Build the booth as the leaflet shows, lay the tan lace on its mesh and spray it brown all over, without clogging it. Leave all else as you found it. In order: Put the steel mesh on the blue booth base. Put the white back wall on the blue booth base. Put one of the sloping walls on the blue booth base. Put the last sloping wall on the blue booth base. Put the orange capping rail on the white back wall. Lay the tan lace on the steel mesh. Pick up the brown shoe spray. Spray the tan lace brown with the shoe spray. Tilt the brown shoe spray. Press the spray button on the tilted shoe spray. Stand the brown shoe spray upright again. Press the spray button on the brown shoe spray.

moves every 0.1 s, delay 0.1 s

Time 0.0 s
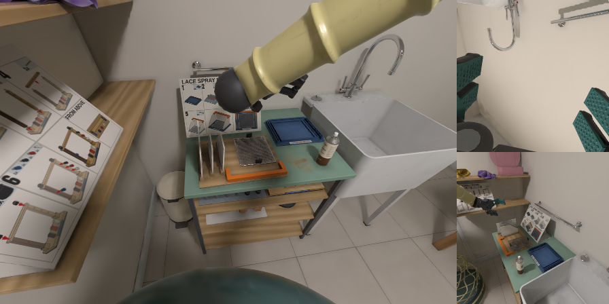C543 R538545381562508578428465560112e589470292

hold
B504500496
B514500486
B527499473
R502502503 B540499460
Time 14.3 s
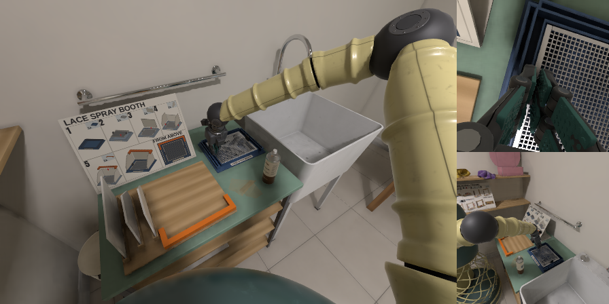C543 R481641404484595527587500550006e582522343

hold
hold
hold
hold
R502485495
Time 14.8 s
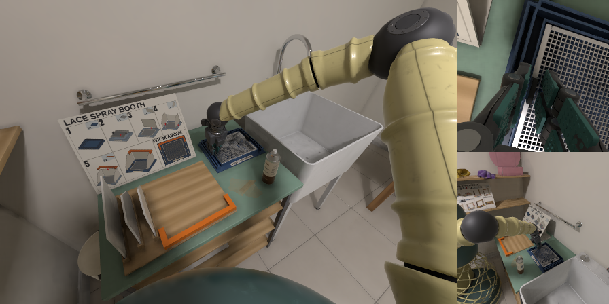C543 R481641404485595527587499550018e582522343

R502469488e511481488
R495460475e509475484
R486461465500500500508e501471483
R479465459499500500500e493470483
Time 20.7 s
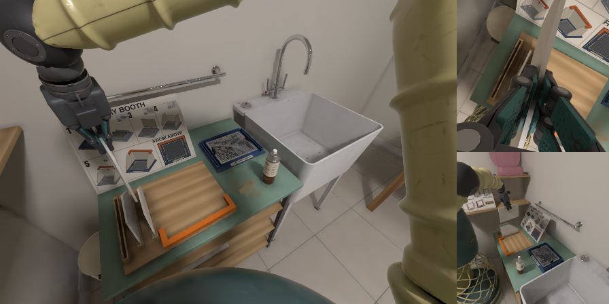C543 R425568333478596516571504570004e554488323

R536501548500482498500e541533523
R535503548500481499500e538533521
R535505548500480499500e536535519
R536506548500479499500e533537518
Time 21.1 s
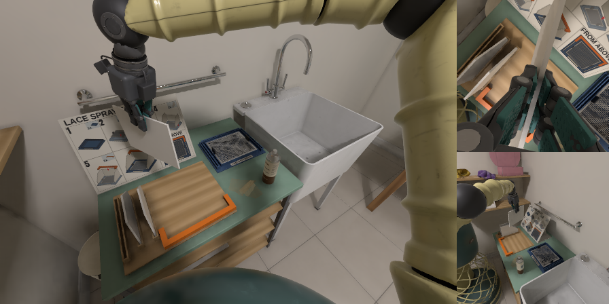C543 R441568354476597509549504587004e572503333

R535508548500477500500e530539517
R534509548500475500500e526539515
R533510547500473501500e523540514
R533511547501471502500e519540513
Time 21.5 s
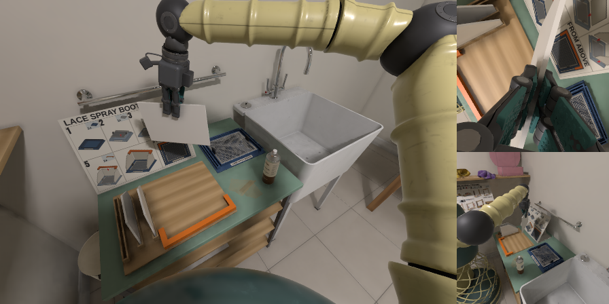C543 R457572375474597499514504599004e586520341

R533514548501472503500e515538512
R531515548501474503500e510537511
R528517549501477503500e504533510
R526519549501481503500e499528509
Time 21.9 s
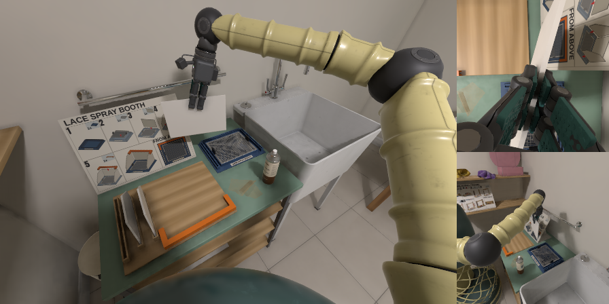C543 R471579397472595489473503596004e593537347

R524521549501486503500e496524508
R523522550502490502500e492521508
R521524550502494501500e489520508
R519525550501496501500e483517509
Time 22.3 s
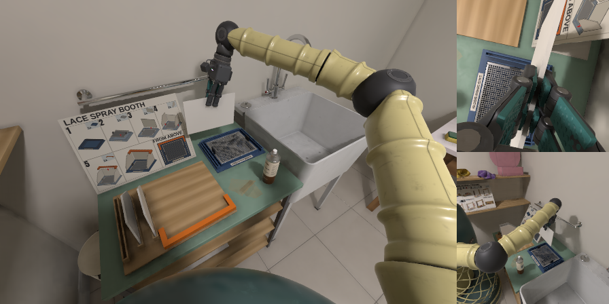C543 R483588419470594483454501589004e591549351

R517529548501497500500e480518509
R515532543e481519508
R509534528502499500500e488518506
R503531512e497515503
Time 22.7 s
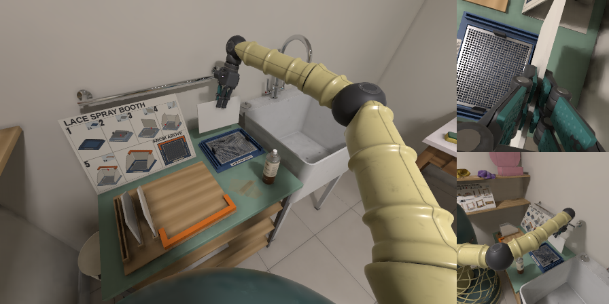C543 R491603438470594482450501587004e583558354

R500517503
R499504500
hold
hold
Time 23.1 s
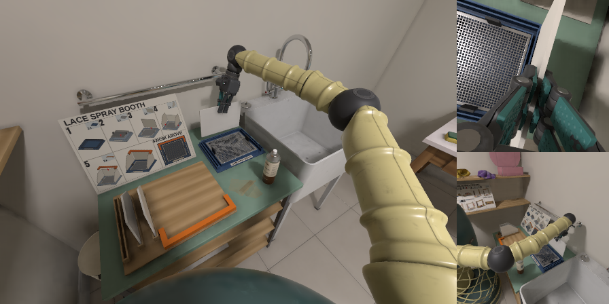C543 R491609440470594483450500586004e583562355

hold
hold
R499498499
hold
R499499499
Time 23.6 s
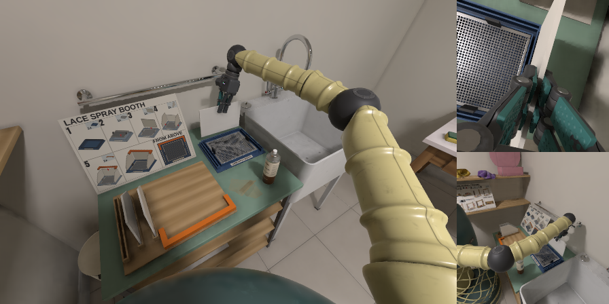C543 R491609440470594483450500586004e583562355

hold
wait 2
R500503500499500500500
R500506501
R500507501499501500500
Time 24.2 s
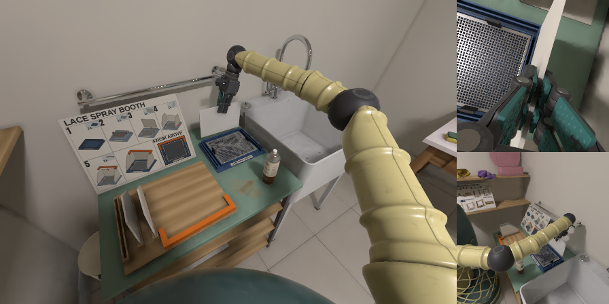C543 R491610440470594482450500586004e582562355

R500507501499501500500
R501508500
R501509500
R502506501
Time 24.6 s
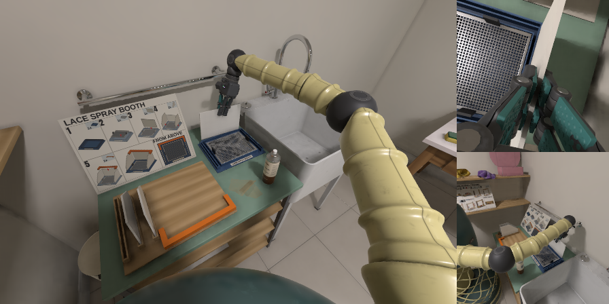C543 R491614440470594482450501587004e582564356

R503503501
R500503500501500498500
R497506498502500496500
R496509498e497502501
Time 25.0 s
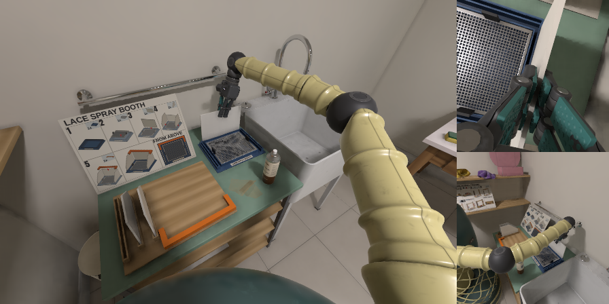C543 R491616440472594483450501587004e582565356

R497511498501500498500e499507501
R499508499
hold
hold
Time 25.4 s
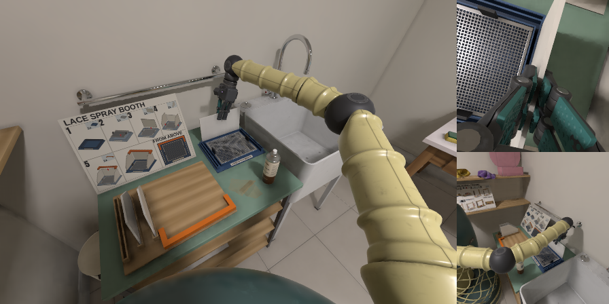C543 R490619440474595484450501587004e581566356

R500502500500500500520
hold
hold
hold
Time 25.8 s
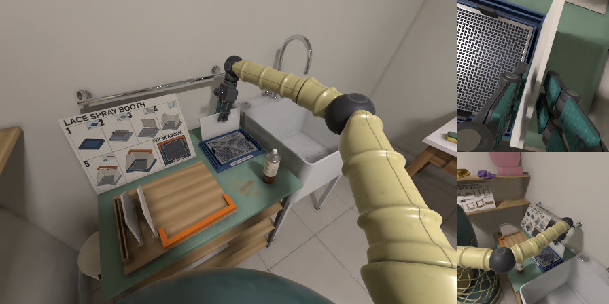C543 R490619440474595484450501587026e582566356

hold
hold
hold
R504484502
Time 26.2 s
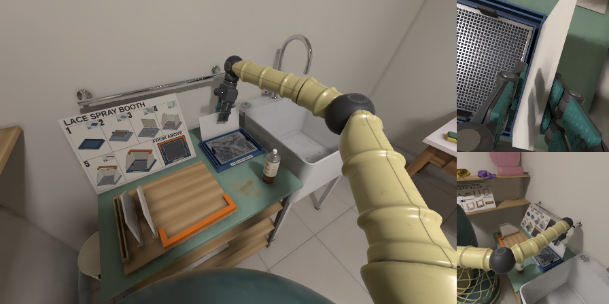C543 R490619440474595484450501587026e582566356

R508467504
R508452499501498500500e502478497
R504449490501496500500e506478495
R495458474502492500500
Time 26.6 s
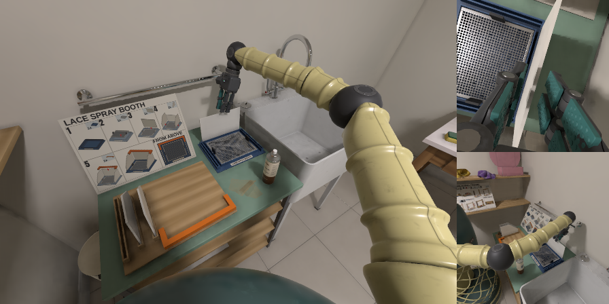C543 R493604440474595485449500586026e582560355

R484471457504488500500
R477480448504486500500e518486492
R475487446504486500500e514492494
R474492446504486500500e511493495
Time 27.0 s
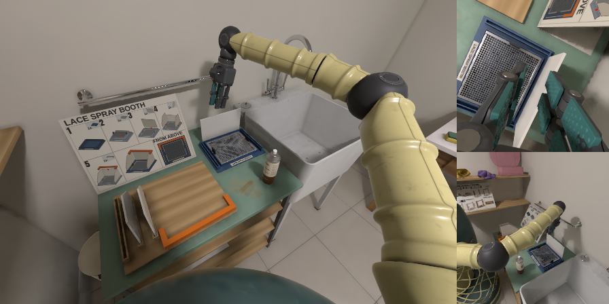C543 R487592424477596486436496577026e589551352

R474495445503486500500e506494497
R473496445503485500500e502494498
R473498446504483500500e498494499
R473499446504482500500e495495500
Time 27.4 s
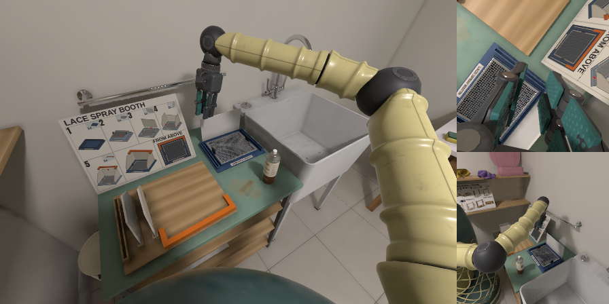C543 R474589397480597488419490558026e593548350

R473500445504481500500e491496502
R473501445504479499500e487497503
R472503445505477499500e483497504
R472506446505476499500e479498505
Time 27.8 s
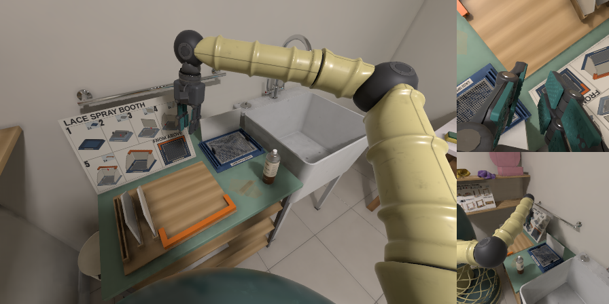C543 R463589373484598491406488530026e589545350

R472506446504475499500e476497505
R472507446504474499500e473497505
R472509446505474498500e469499506
R473510447504474498500e465500506
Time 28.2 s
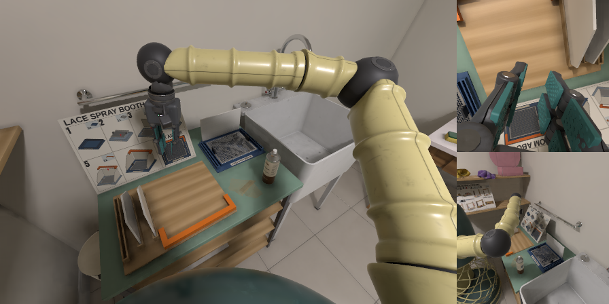C543 R451592349489599494401489492026e579543352

R473512447503474498500e463500505
R474516449503477498500e461501504
R477522453503481498500e462506504
R484527467501487499500
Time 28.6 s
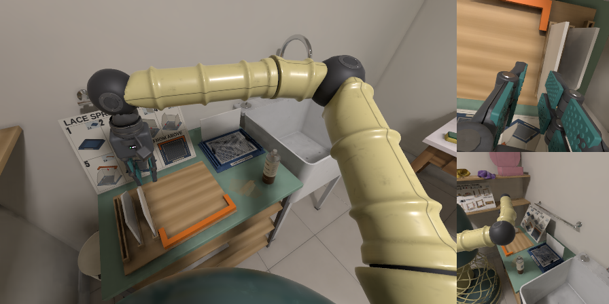C543 R439598326494600497411494456026e562543354

R491527482500494500500
R497517493500498500500
hold
hold
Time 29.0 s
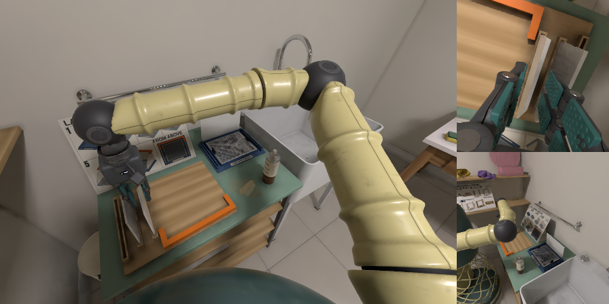C543 R436607319496600498415495448026e553546355

R500500500
hold
hold
R500500500
hold
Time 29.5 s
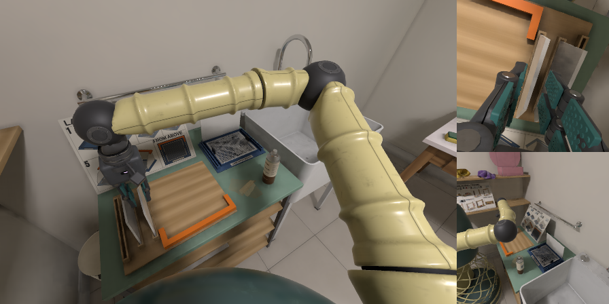C543 R436607319495600497415495448026e554546355

hold
R500500500
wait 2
R499510500e499508502
R498519500e497513503
R498522500e497513503
R499520500
